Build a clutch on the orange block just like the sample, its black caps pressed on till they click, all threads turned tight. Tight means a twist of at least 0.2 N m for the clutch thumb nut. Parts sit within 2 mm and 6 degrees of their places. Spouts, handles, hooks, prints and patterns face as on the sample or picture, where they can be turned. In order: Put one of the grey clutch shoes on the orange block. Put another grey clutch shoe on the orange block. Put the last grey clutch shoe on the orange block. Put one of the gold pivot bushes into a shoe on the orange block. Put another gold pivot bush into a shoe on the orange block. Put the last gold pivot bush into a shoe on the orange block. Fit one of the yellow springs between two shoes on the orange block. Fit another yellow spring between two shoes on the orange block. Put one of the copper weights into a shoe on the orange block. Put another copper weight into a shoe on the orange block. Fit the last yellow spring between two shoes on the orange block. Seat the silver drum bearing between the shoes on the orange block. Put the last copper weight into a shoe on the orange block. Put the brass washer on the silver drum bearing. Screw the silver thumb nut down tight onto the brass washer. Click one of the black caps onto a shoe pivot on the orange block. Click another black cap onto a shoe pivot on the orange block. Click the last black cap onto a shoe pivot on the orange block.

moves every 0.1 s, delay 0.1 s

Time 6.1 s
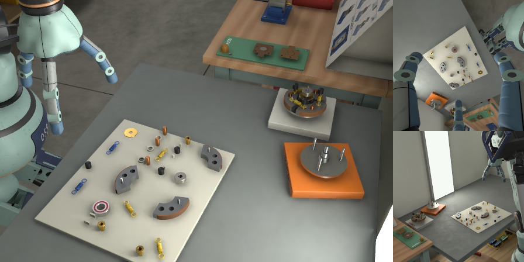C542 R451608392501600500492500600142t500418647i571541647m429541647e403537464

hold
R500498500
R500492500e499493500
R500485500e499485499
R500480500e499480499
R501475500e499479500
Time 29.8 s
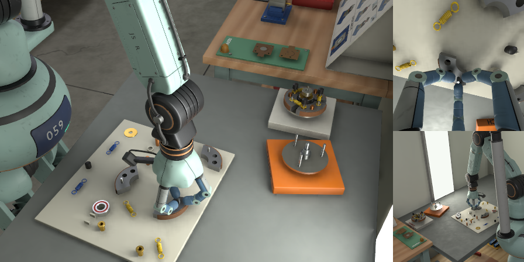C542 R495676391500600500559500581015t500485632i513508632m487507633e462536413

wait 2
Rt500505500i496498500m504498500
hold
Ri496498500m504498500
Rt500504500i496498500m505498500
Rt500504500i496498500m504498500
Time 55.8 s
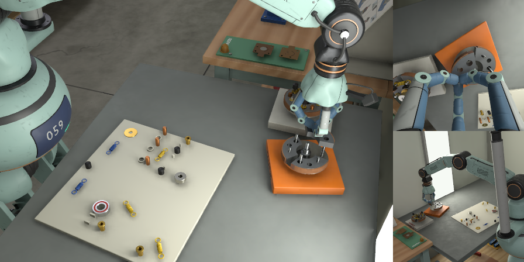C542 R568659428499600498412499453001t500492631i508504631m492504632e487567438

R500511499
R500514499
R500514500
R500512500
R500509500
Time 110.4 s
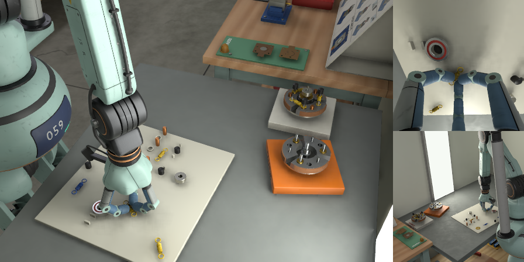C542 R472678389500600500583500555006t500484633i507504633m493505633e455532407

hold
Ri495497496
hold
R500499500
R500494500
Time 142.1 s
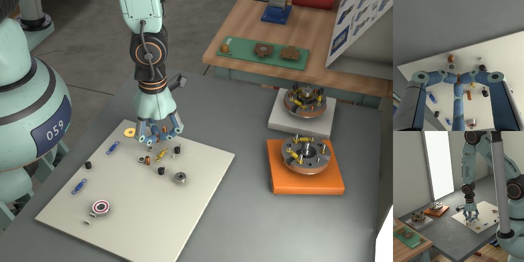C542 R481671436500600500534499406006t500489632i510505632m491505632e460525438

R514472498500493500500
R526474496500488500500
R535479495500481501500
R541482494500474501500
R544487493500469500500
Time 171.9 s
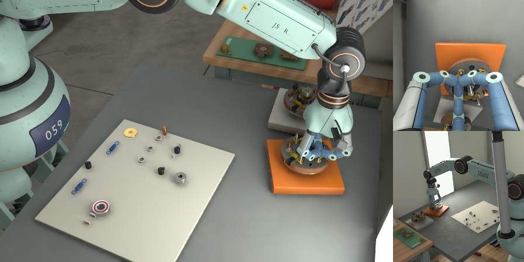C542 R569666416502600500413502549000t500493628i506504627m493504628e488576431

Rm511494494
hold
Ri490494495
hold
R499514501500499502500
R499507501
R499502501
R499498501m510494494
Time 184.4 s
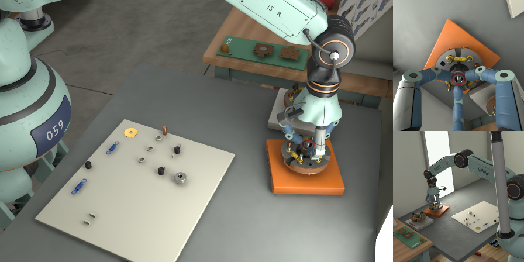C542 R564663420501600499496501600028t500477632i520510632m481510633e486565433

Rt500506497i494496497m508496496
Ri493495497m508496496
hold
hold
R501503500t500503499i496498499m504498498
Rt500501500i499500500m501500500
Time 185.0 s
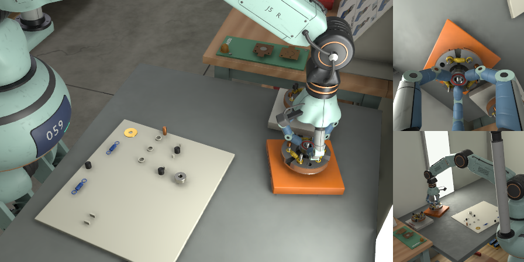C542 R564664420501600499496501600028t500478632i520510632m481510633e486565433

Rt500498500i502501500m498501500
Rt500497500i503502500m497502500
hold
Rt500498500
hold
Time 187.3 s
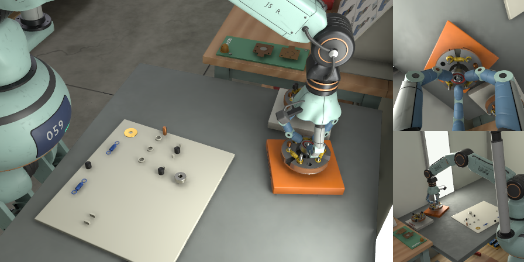C542 R563662420501600499496501600024t500480633i517510633m483510633e485563433

Rt500501499i498498498m503498498
Rt500504498i494496497m506497497
Rt500499501i501500501m499501501
Rt500500501i503502502m497502502
Rt500499502i504502503
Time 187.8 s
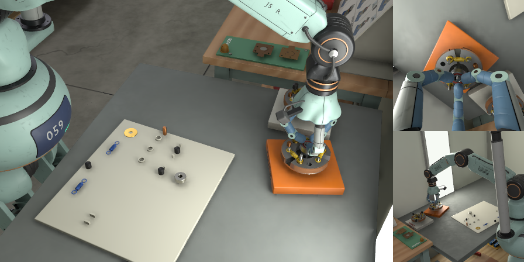C542 R563662420501600499496501600017t500482631i514508631m487508631e485563433

R500502500
R500507500
R500513500
R500517500
R500517500i501501501
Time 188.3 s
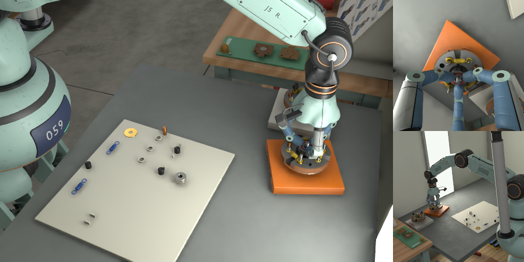C542 R563665420501600499496501600019t500482632i516508631m485509631e486565433

R500515500i501502502
R499517500t500498502m498500502
R499519500
R499520500t500500501i499500501m501499501
Rt500502501i497499500m504497500
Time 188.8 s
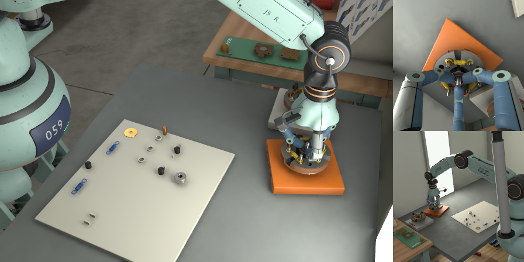C542 R563666420502600499496501600018t500483629i514508629m485509629e486566433

Rt500505500i494497499m506495498
Ri495498499m507495498
Ri497499501m505496500
Rt500499504i499499503m500500503
Rt500495506i504502506m495503506
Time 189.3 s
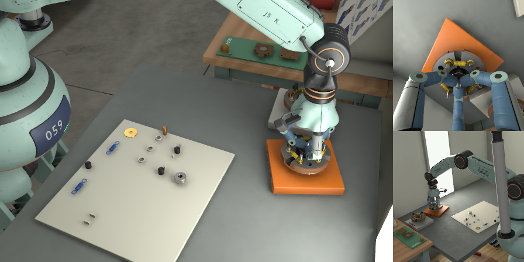C542 R563667420502600499496501600005t500489626i509506625m492505625e486567433

Rt500493507i506503507m493504507
R499513500
R499508500
R499502500
R499496500
R500495500
R500497500
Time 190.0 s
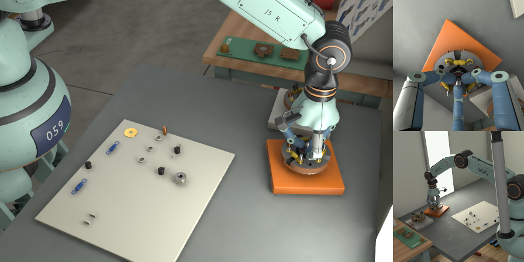C542 R563665420501600499496501600017t500483632i514508631m486508631e486565433

Rt500499501i501501501m499501501
Rt500499500
R500500500
R500497500t500502499i498499499m502499499
R500490500t500505498i495497497m505497497
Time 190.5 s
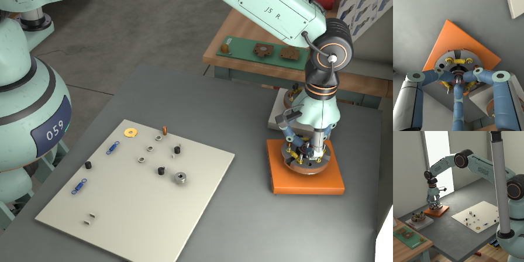C542 R563664420501600499496501600020t500482632i515509632m485509633e485564433

R495485501500501500500t500502499i498499499m502499499
R487481504500503500500t500503499i496497498m504497498
R476484509500507500500t500499501i501501502m499501502
R463489513500514500500
R453494516501522501500i502501502
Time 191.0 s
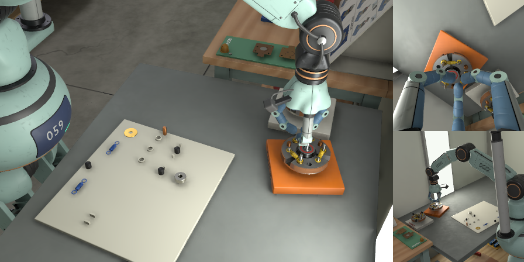C542 R553656423501600499508501600014t500485632i512508632m487507632e479549435

R449497518501529501500
R449499518500533501500m499500500
R448501518500534501500
R448503518500533500500
R448504518500534500500
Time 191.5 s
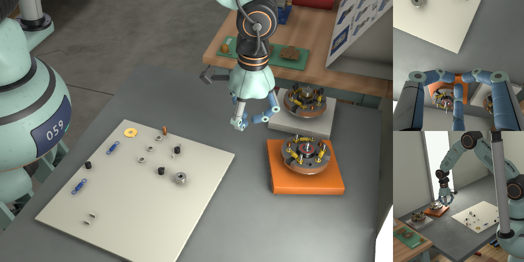C542 R526656432501600499562500578015t500484632i513508632m486508633e466530439

R448506519501534501500
R449508518501534501500
R451510517500534501500
R453512517500534501500
R458515515501533501500
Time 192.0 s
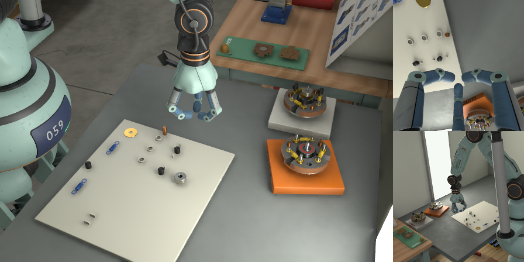C542 R498661441501600499597500526016t500484632i513508632m486508633e457521443

R464518513501532500500
R472519510500529500500
R480520507500523501500
R489518504500515501500
R495514501500508500500
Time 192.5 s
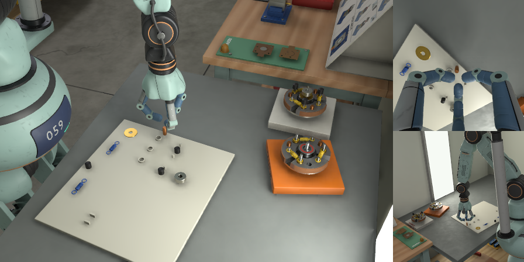C542 R484671446500600499598500479016t500484632i513508633m486508633e460525445

R499509500
hold
hold
hold
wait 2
R500503500
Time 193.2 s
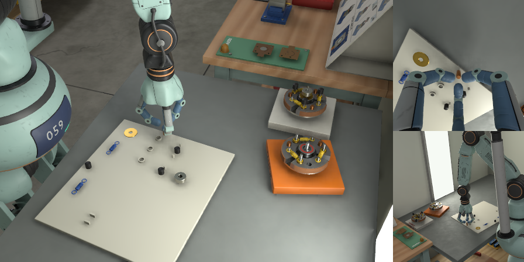C542 R484673446500600500597500477016t500484632i513508632m486508633e462526445

R500506500
R501508500
R501508500
R500506500
R499503500
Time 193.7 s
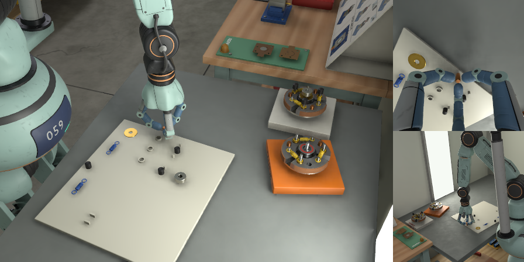C542 R485676446500600500597500477016t500484632i513508632m486508633e465529445

R499502500
hold
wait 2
Rt500505500i496498500m504498500
hold
Ri496497500m504498500
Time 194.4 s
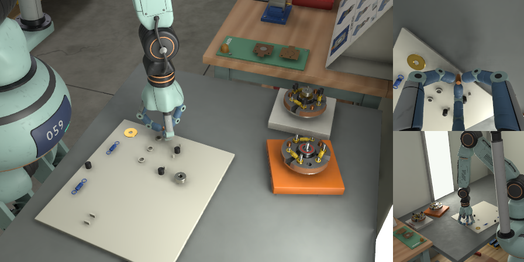C542 R484677446500600499597500477012t500486632i512507633m487507633e466529445

Rt500504500i496497500m504497500
Rt500499500i499500499m501500499
Rt500501498i497499497m503498497
Rt500502498i496498497m503498497
Rm504498498
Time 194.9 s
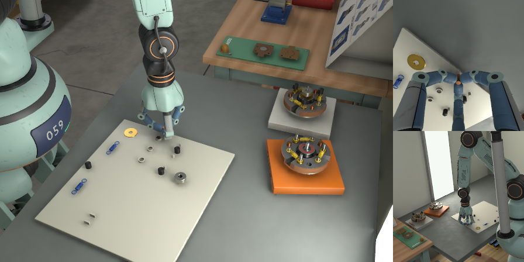C542 R484677446500600499597500477007t500488632i510505632m490506632e466529445

hold
hold
R500493500
R500486500
R501477499500501500500
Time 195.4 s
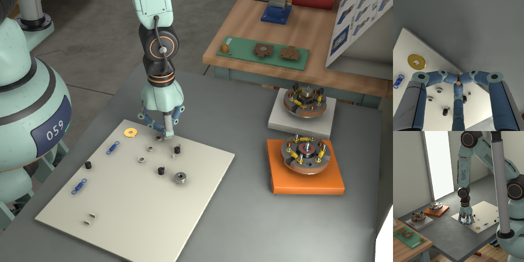C542 R484675446500600499597500477006t500489632i509505632m490505632e463527445

R505471497500502500500
R517469492500505500500
R531471486500508500500
R540477481500513501500
R545483478500517501500
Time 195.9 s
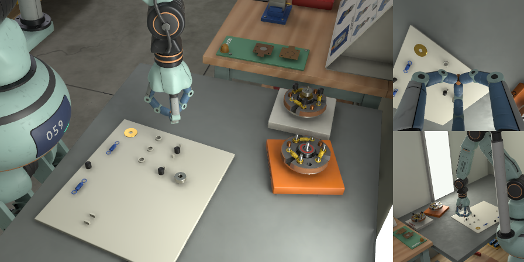C542 R494660442500600500595499468006t500489632i509505632m490505632e455520442

R547488477500518500500
R548490477500518499500
R547493477500519499500
R549494477499519499500
R549496477499519500500
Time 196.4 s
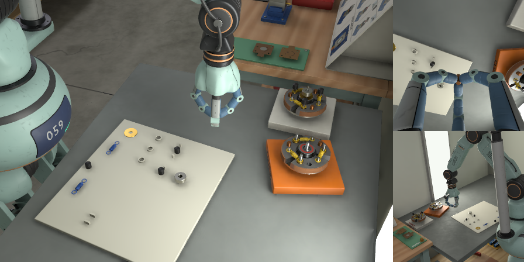C542 R519654430500600500578500437006t500489632i509505632m490505633e463528437

R548498477500518500500
R548500477500519499500
R548500477499519499500
R547502478499517499500
R546504478500516499500
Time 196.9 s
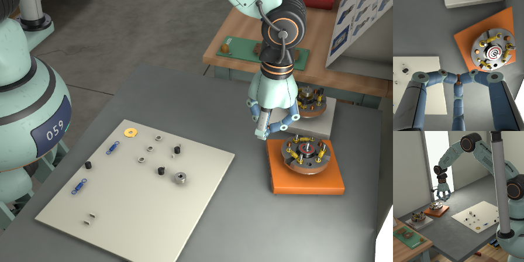C542 R546653418499600500552500414006t500489632i509505632m490505633e476546432

R540506480500513499500
R533509484499509499500
R521514491
R509519496500501499500
R502517499
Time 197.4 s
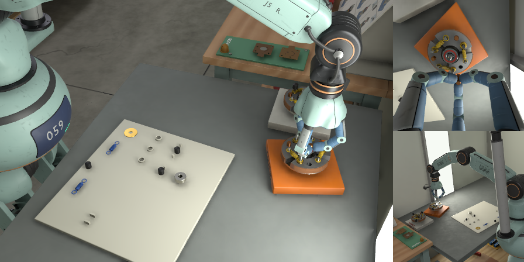C542 R563658410499600500536500407006t500489632i509505632m490505633e484565428

R500512500
hold
R500502500
hold
R500500500
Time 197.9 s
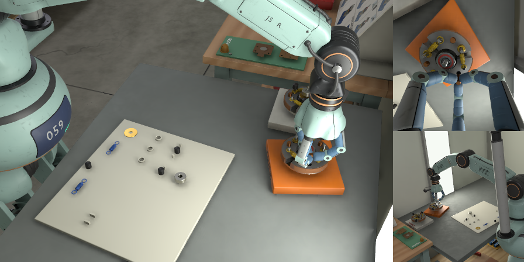C542 R563663410500600500536500407006t500489632i509505632m490505633e485566428

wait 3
R500502500
R501504500499500500500
R501504500
R500503501i497498498m503497498
R500503500
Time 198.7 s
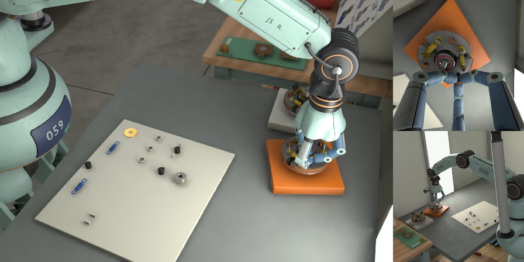C542 R563664410500600500536500407006t500489632i509505632m490505633e485567428

R500503500
R500502500
R500502500i498498498m503498498
Rm502499498
hold
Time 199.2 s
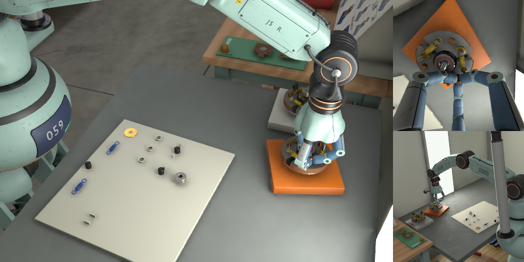C542 R563665410500600499536500407006t500489632i509505632m490505633e486568428

Ri498499499
hold
Rt500501499m502499499
Rt500501500i499499500m501500500
Rt500499500i501500500m499500500
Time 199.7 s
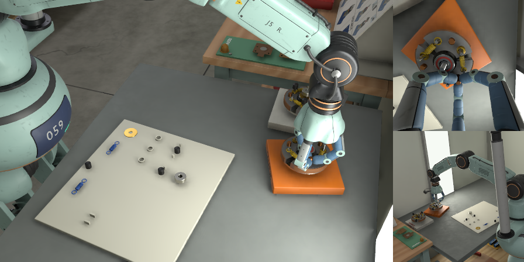C542 R563665410500600499536500407006t500489632i510505633m490505632e486568428

Rt500497500i502501500m498501500
hold
hold
Ri501501500m499501500
Ri501501500
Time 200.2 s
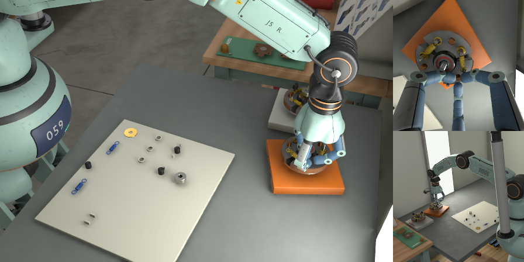C542 R563665410500600499536500407011t500486632i511506633m488506632e486568428

hold
hold
R500494500t500488500i510506500m490506500
R499487500t500487501i511507500m489507500
R493482500
R485480500500501500500t500496500
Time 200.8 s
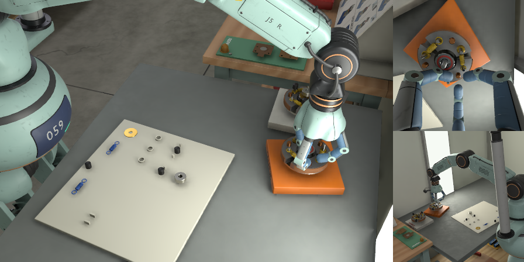C542 R563662410500600499536499407032t500475633i520511633m480512632e484564428

R471484499500502500500m498501500
R458490498500503500500
R450494497501504500500
R447496498501505501500
R447497498500507501500
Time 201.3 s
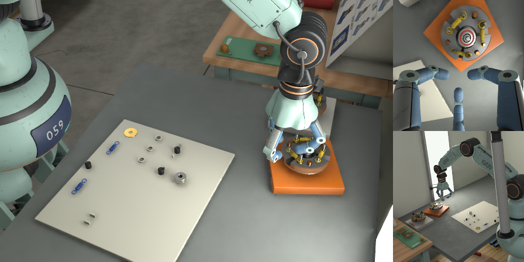C542 R543656409501600500531500405038t500473632i523513633m477513633e472541428

R448498498500507501500
R446499498500507501500
R447500498500507501500
R447501498500507501500
R447501498500507501500
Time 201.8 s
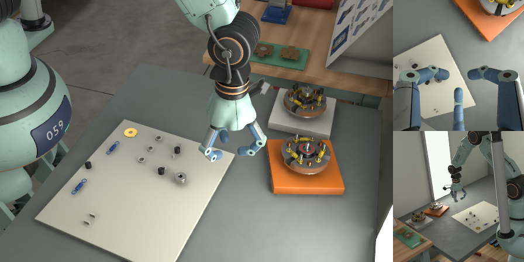C542 R514655407501600499518499402038t500473632i523513633m477513633e458526427

R448501498500507501500
R447502498500508501500
R448503498500508501500
R448504498500507500500
R448504498500507500500
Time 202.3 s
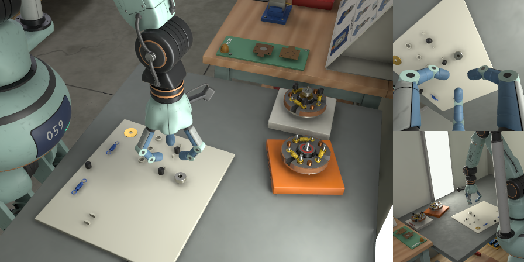C542 R485656405501600499504499400038t500473632i523514633m477513633e446517425

R449505498501507501500
R452507498501507501500
R457508499500507501500
R463509499499506501500
R470510499500505501500
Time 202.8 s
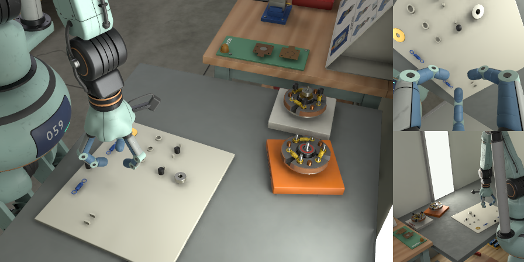C542 R460660404501600500491500400038t500473632i523514633m477513633e439515421

R479512499
R487512499500502500500
R494508500
hold
hold
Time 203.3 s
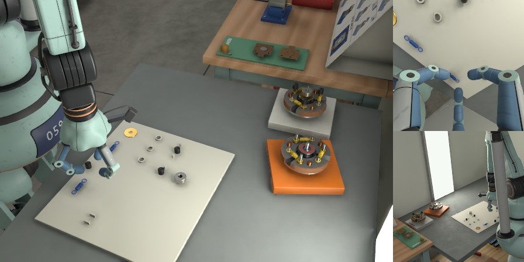C542 R452665403500600500487500401038t500473632i523514633m477513633e441517417

R500500500
hold
B500501500
hold
B500503500
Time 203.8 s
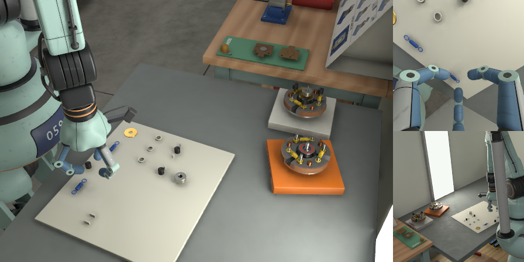C542 R452665404500600500487500401038t500473632i523514633m477513633e441517417

B500504500
B500505500
B500505500
B500506500
B500507500
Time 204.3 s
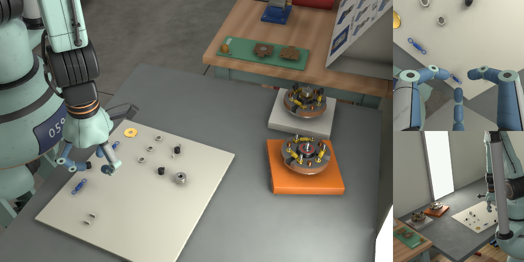C542 R452665406500600500487500401038t500473632i523514633m477513633e441517420

B499508500
B499509500
B500510500
B500510500
B500510500
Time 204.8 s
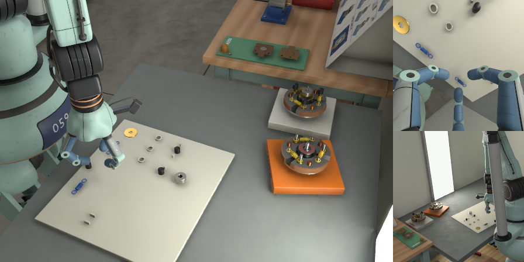C542 R454665411500600500487500401038t500473632i523514633m477513633e443517424

B500510500
B500510500
B500511500
B500511500
B500511500
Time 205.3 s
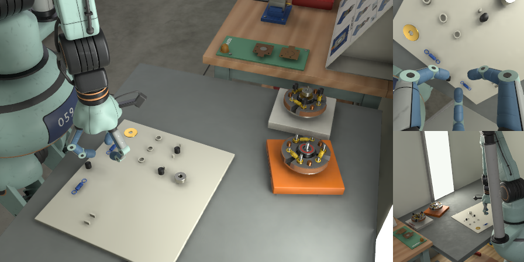C542 R455665416500600500487500401038t500473632i523514633m477513633e445517430

B500510500
B500510500
B499510500
B499509500
B500508500
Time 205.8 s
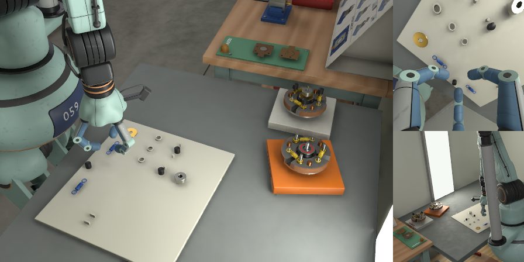C542 R457665422500600500487500401038t500473632i523514633m477513633e446517435

B500508500
B500507500
B500506500
B500505500
B500504500
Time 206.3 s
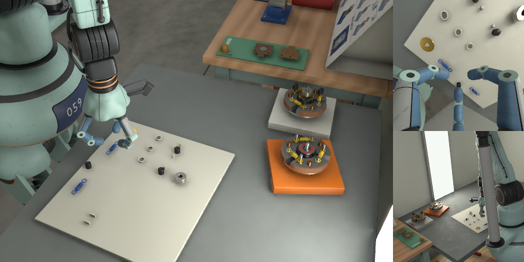C542 R458665425500600500487500401038t500473632i523514633m477513633e447517438

B500503500
B500503500
hold
hold
hold
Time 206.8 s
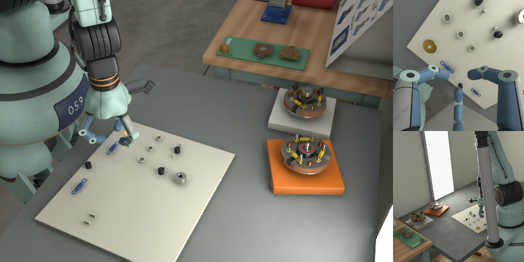C542 R458665426500600500487500401038t500473632i523514633m477513633e447517440

hold
hold
hold
hold
hold
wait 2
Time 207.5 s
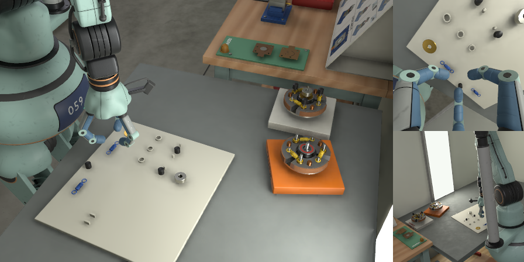C542 R458665426500600500487500401038t500473632i523514633m477513633e447517439

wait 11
B497500500
B488500500
B481500500
B483500500
hold
hold
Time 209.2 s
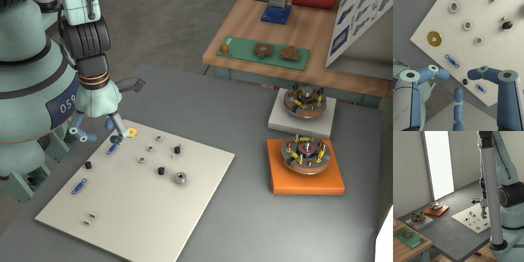C542 R451665428501600500487500401038t500473632i523514633m477513633e441517442

hold
hold
hold
hold
hold
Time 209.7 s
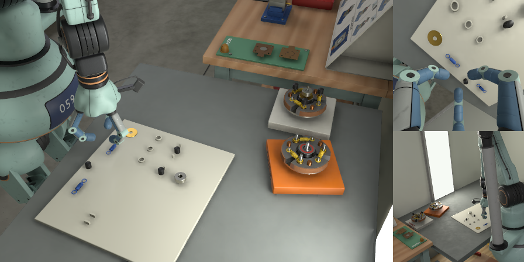C542 R452665428500600500487500401038t500473632i523514633m477513633e442517441

hold
hold
hold
R499502500
R498509501e499510502
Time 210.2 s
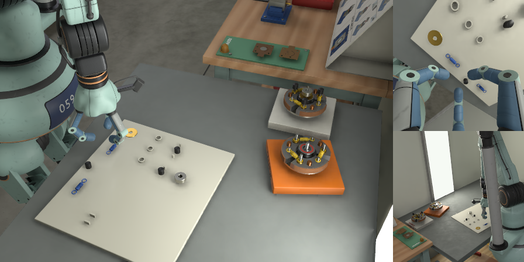C542 R452665428500600500487500401038t500473632i523514633m477513633e442517441

R497517501500500501500e497518505
R498520501e494522508
R501512500500500499500e493515508
R504505498e495506504
hold
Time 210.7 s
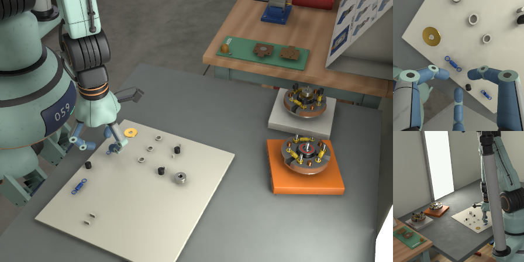C542 R452673428500600500487500401038t500473632i523514633m477513633e440525444

R502500499
hold
hold
R501497503500494500500
R504494506500487500500
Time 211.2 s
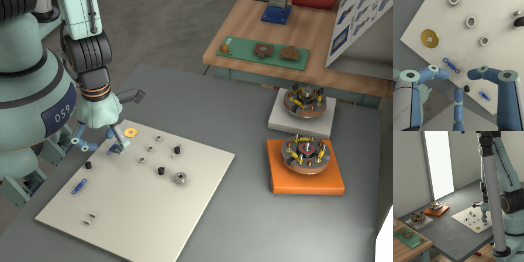C542 R453672428500600500488500401038t500473632i523514633m477513633e440525444

R507494512500479500500
R510496517500473500500
R513497522500471500500
R515498525500470500500
R515500524500469500500
